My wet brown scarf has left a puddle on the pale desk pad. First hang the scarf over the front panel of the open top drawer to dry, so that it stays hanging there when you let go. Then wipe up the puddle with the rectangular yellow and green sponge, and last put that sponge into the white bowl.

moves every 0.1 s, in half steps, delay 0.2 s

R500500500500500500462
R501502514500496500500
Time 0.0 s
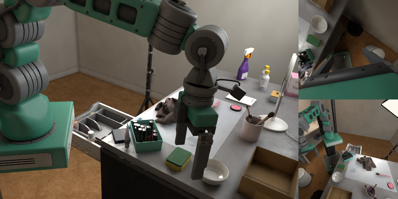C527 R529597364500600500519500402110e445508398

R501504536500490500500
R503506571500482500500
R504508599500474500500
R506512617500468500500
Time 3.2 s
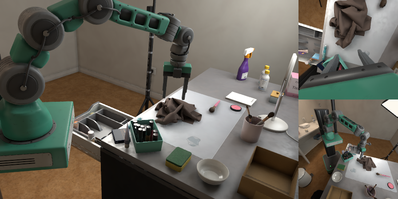C527 R534619489500600500600500493072e459524442

R503532514500526500500
R503540518500534500500
R501548518500540500500
R501546518500540500500
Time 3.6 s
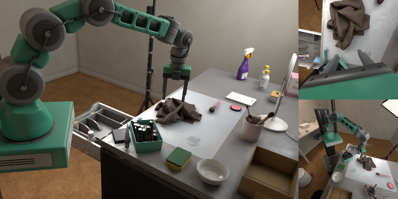C527 R534623491500600500598500481072e460525443

R501548518502540500500
R503550518502538498500
R503558516500532498500
R500564512500522500500
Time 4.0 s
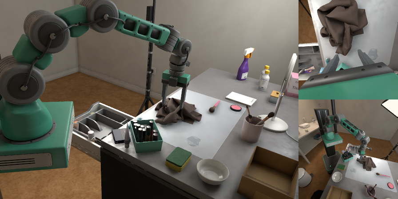C527 R535633495500600500590500456072e463530446

R501568506
R500566502502504500460
R500554500502500498460
R498542500500500500460
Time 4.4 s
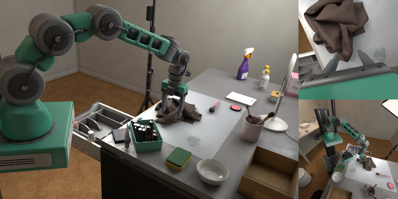C527 R535646497500600500583500444072e466538449

R500522500500500500460
R500508500500500500460
R502498500500500498460
R500498498500500500490
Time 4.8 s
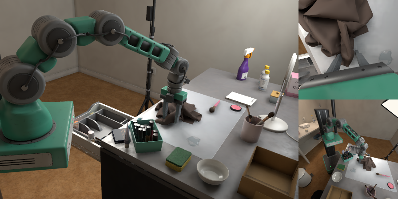C527 R535652497500600500583500444047e467541450

R500500500500500500490
R500500500500500500490
R500498500500500500492
R500500500500500500494
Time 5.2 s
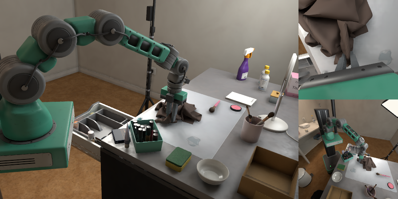C527 R535652497500600500583500444012e467541450

R500500500500500500494
R500500500
hold
hold
